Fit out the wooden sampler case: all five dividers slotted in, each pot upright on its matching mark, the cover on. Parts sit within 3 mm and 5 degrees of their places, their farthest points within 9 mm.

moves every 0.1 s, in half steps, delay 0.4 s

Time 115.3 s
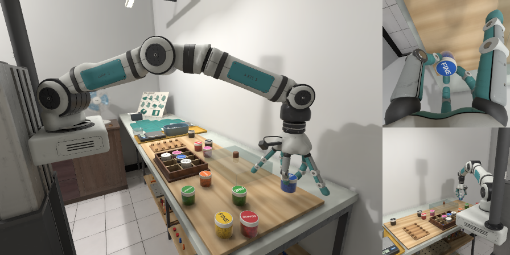C514 R574574380500600500568500574041t500473647i600467639m517524646r483524647l403468642e477478394

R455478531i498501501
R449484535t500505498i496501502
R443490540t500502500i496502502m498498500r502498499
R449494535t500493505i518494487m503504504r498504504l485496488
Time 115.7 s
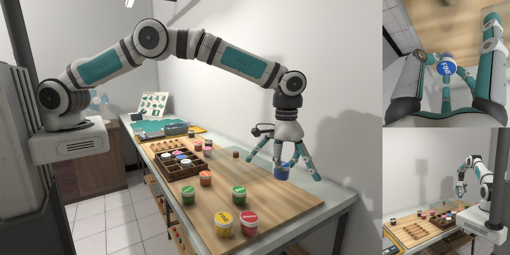C514 R568566384500600500567500574039t500474646i597468642m516523646r483523647l402468641e472466397

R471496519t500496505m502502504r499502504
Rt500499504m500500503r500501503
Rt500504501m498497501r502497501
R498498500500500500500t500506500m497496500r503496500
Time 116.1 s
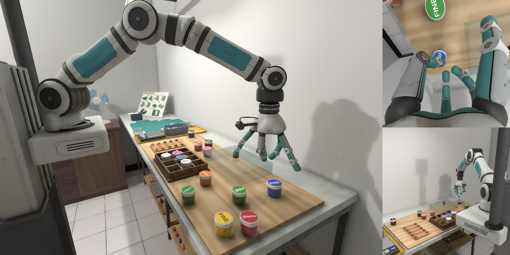C514 R556564393500600499568500574022t500482643i597469641m512517644r489515644l399467639e465455401

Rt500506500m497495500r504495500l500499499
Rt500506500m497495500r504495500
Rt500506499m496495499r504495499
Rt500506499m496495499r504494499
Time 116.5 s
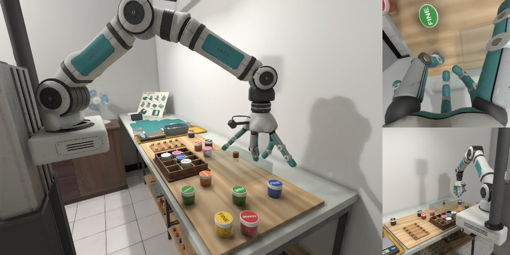C514 R555564394500600499567500574023t500482647i612463630m512517647r488516647l387464629e464454401

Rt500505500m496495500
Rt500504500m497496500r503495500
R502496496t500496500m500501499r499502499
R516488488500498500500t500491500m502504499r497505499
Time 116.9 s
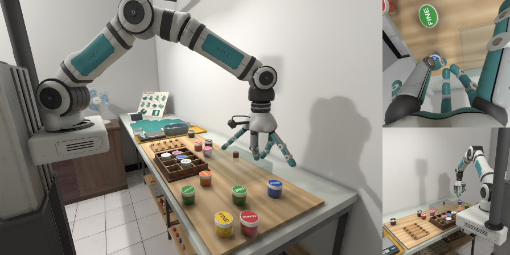C514 R555564394500600499567500574008t500490647i612463629m508511647r493510647l388463629e464454401

R529484477t500488500m504507499r495508499
R537494473500496500500t500488500m506509500r494510500
R537508473500494500500t500489500m507510501r494510501
R529524477t500489500m507510501r493510501
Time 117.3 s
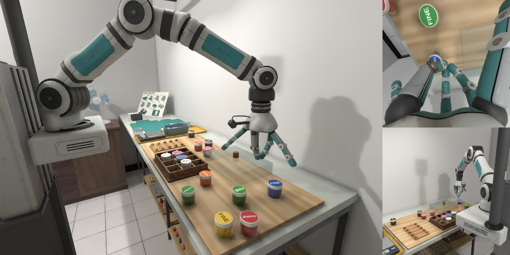C514 R556563393500600499567500574007t500489647i612463629m508509646r492508646l388463629e465455400

R522538483500496498500t500489500m507510500r493510500
R514554490502494498500t500489500m507510500r493510500
R508562494t500492500
R502554498500498500500
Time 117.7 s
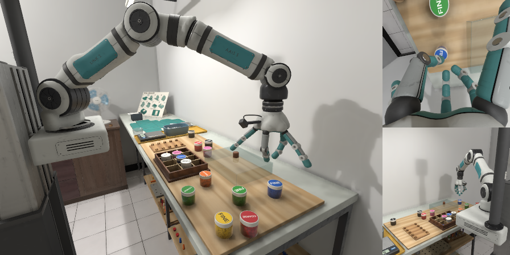C514 R564563388500600499565501576030t500476647i613463629m514518647r487518647l388463629e470464398

R498536500
R498516502
hold
hold
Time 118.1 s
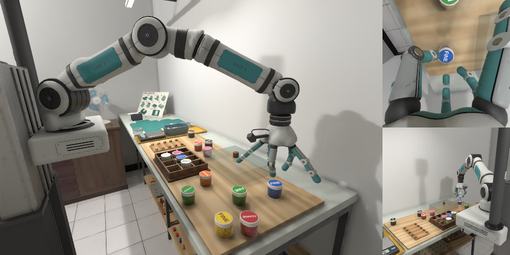C514 R567576385500600500563500578055t500464647i613463629m521529647r479529647l388463629e474472396

R496502500m499499500r501499500
R498518500t500504500m497497500r503496500
R498534500t500505500m497496500
R498530500t500505500m497496500r503496500
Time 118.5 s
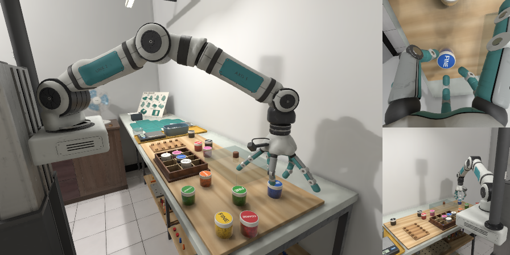C514 R567579385500600500562500578058t500463647i613463629m522530647r478530647l388463629e475473396

R498516500t500505500m497495500r503495500
R498506500t500505500m497495500r503495500
Rt500505500m497495500r503495500
Rt500502499m498498499r502498499
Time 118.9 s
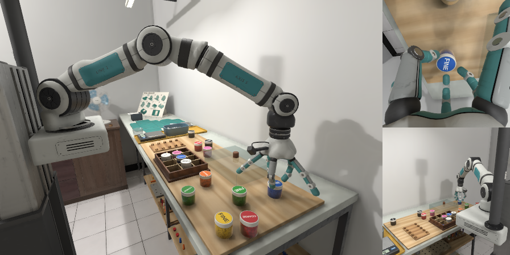C514 R567585385500600500562500578050t500467647i613463629m519527647r481526647l388463629e476476396

Rt500506497i497501503m496495497r504495497l501501502
Rt500510495i494502505m494492495r506492495l504502503
R498496500t500511495i494502505l506502505
R498492500i494502505l506502505
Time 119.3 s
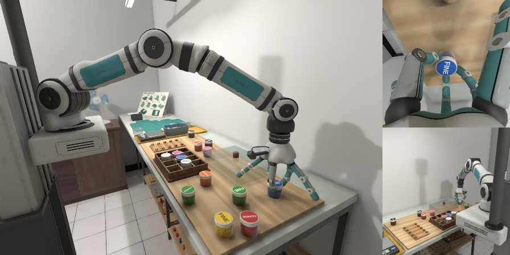C514 R567586385500600500562500578042t500470647i613463629m517523647r483523647l387463629e477477396

R498486502i494502505l506502505
R496472502i494502505l506502505
R496458502i494502504l506502504
R494450502l506502504
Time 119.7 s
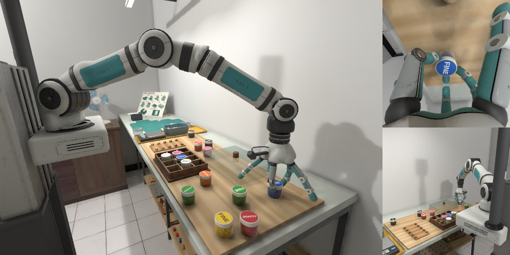C514 R567586385500600500562500578041t500471646i606466635m517523646r483522647l393465634e476477396

R490446504i497501502l507502504
R484450510i495502503l507502504
R478454515l507502504
R472460519
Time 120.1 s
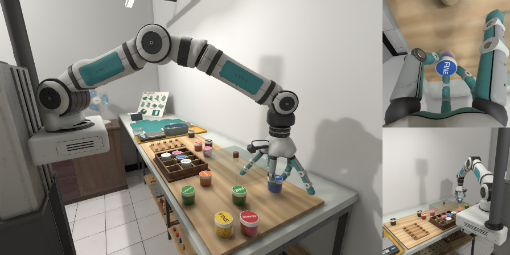C514 R567578386500600500562500578041t500471646i599468640m517523646r483522646l400467639e475472396

R467466523500502500500i497501501l505502503
R461474527
R455480531i497501501
R449486535i497501501
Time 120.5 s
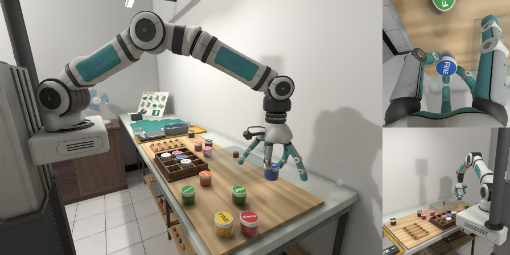C514 R563569389500600500562500578041t500471646i594469643m517523646r483522646l407470643e470463398

R441490540500502500500
R431492546
R421496554
R416498560
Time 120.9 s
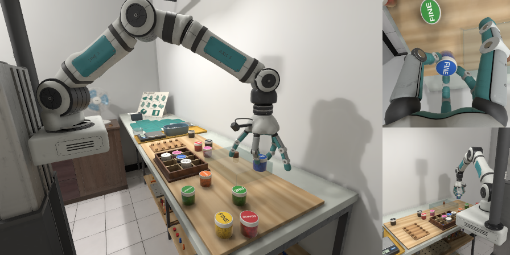C514 R553565396500600500563500578041t500471646i591471644m517523646r483522646l411471645e464453401

R414498562500502502500
R412498560
R412498560
R412498560502502500500
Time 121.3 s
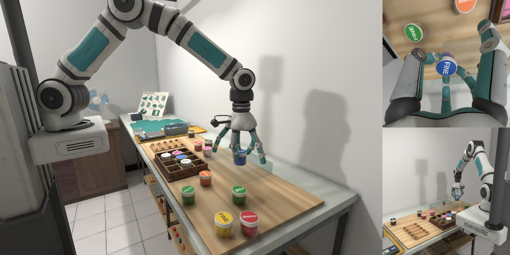C514 R537564407501600500564500577041t500471646i589471645m517523646r483522646l411471645e454443407

R412498560
R412498560
R414498562500502502500
R414498560
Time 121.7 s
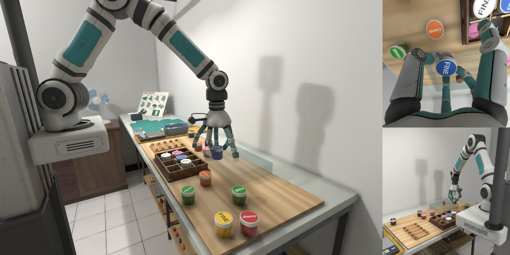C514 R516564423501600500565500576041t500471646i589471645m517523646r483522646l411471645e442434412

R412498560
R412498560
R414498560
R414498558502502500500
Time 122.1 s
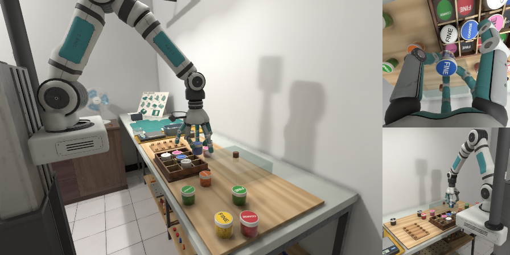C514 R497564437500600499566500575041t500471646i589471645m517523646r483522646l411471645e431429416

R414500558
R419504554
R431506548
R445512538
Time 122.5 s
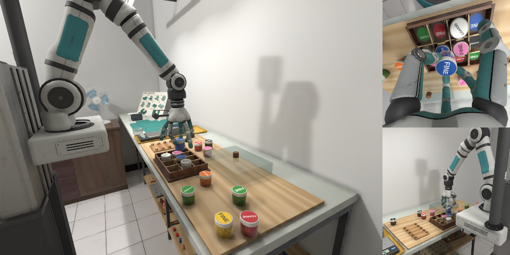C514 R481564449501600500567500575041t500471646i589471645m517523646r483522646l411471645e420425419

R459518527500502502500
R474522517
R488524506
R496516500
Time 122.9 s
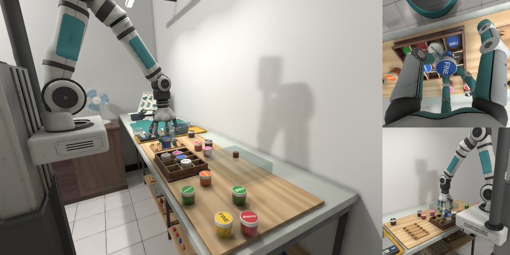C514 R464567461501600500567500574041t500471646i589471645m517523646r483522646l411471645e415424422

hold
hold
hold
hold
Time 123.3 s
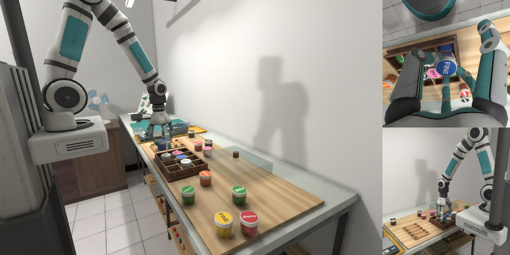C514 R462571463500600499568500574041t500471646i589471645m517523646r483522646l411471645e417425425

R500500496
R502500494
R502500494
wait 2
R500510498
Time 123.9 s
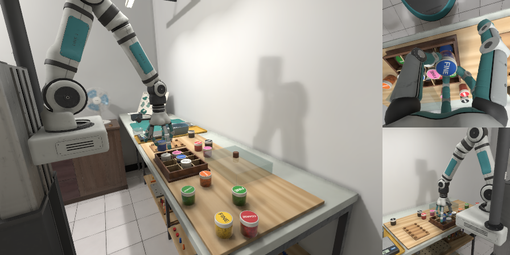C514 R462571463500600499567500574041t500471646i589471645m517523646r483522646l411471645e417425425

R498524498
R498534498
R500536496
R500534496
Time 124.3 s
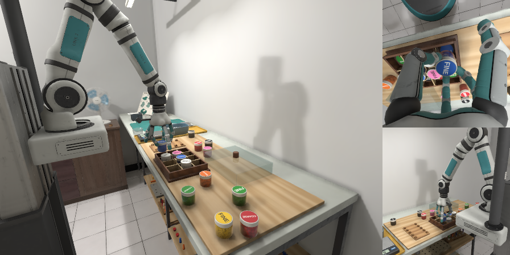C514 R462572462500600500567500574041t500471646i589471645m517523646r483522646l411471645e418426426

R500528498
R500520498
R500512498
hold
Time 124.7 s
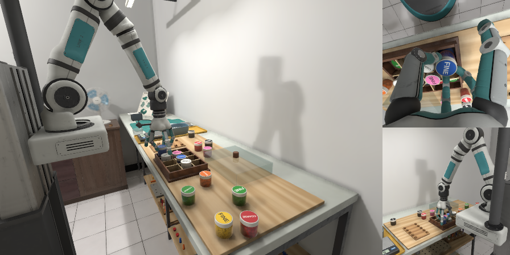C514 R462579462500600499567500574041t500471646i589471645m517523646r483522646l411471645e424429431

hold
R498498496
hold
hold
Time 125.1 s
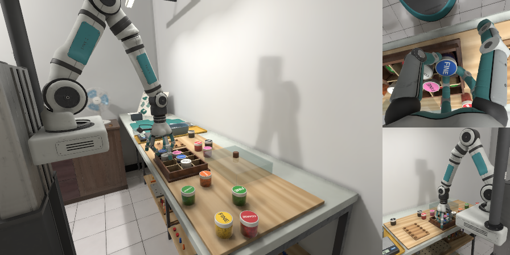C514 R462584463500600499568500574041t500471646i589471645m517523646r483522646l411471645e426430433

hold
R500500498t500505498m497496498r503496498
R500502498t500499500m500499500r500499500
Rm500501500r500501500
Rm500501500r500501500
Rt500500499m501501500r499501500
R498496496t500499500m501501500r499501500
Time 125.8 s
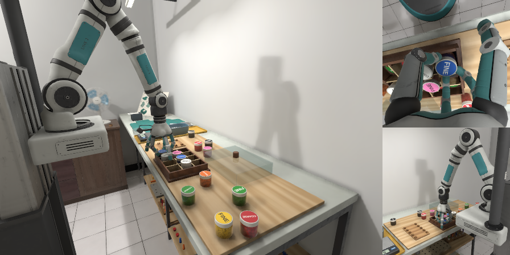C514 R462584463500600500567500574043t500469647i589471645m518524647r483523647l411471645e427430433

R498478496t500495500i502500499m503504500r497504500l498499499
R500460498t500493500i511496494m504505500r496506500l488496493
R502456506t500495500i516495491l485495491
R506460516i513495492m502503500l485495490
R513470534i512496491l488496491
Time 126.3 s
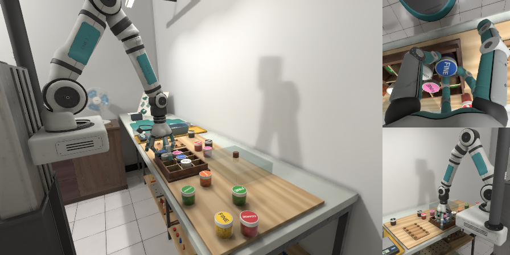C514 R462582462500600499567500574047t500468646i590471645m519525647r481525647l411471645e425430432

R519478549i509497493l491497493
R526486565l494498495
R530490579i503499497
R534494589502500500500
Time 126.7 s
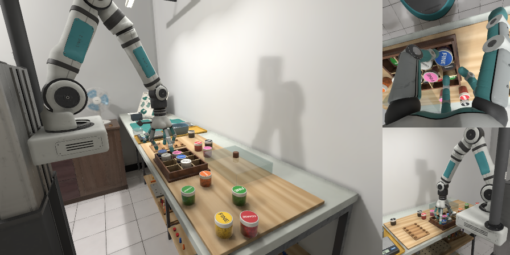C514 R464574467500600500567500574058t500463646i606465635m522530647r478530647l394465635e421427429

R537498593i502499498
R537498595i503499497
R537498595
R537498595l499500499
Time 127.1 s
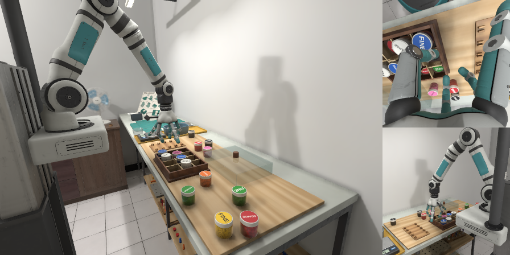C514 R471572484500600499567500574058t500463646i610464631m522530647r478530647l388464630e425431437

R537498595
R537498597
R537498595
R537498595l498499498
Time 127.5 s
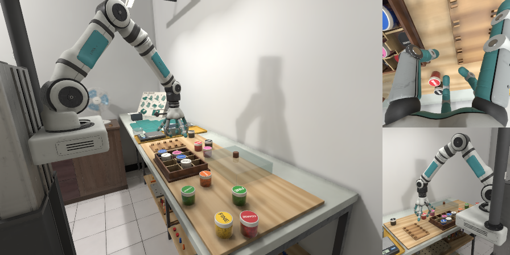C514 R480572508500600499568501574059t500463646i611464630m522530647r478530647l388464630e431440448

R537498595
R537498595
R535500593
R532504583
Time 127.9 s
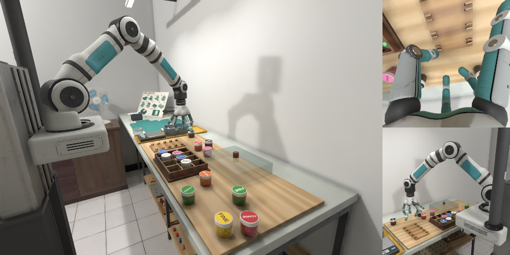C514 R489572529500600499567501574059t500463646i611464630m522530647r478530647l388464630e436452460

R528508571
R522512555
R515518540
R509524522
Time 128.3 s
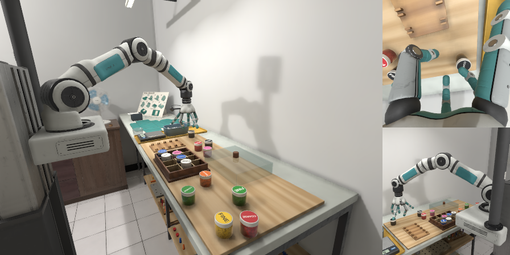C514 R496573547500600499567501574059t500463646i611464630m522530647r478530647l387463629e441470471

R504524508
R500514500
hold
hold
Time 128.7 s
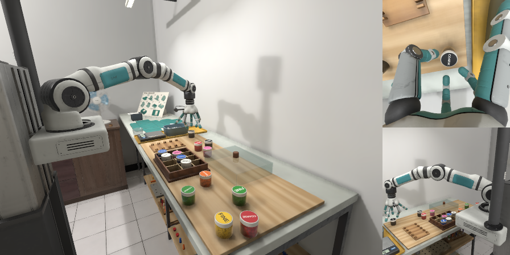C514 R499578557500600500567500574059t500463646i611464630m522530647r478530647l387463629e443486476

R500496498
hold
hold
R500516498t500501500i501500499m499499500r501498500
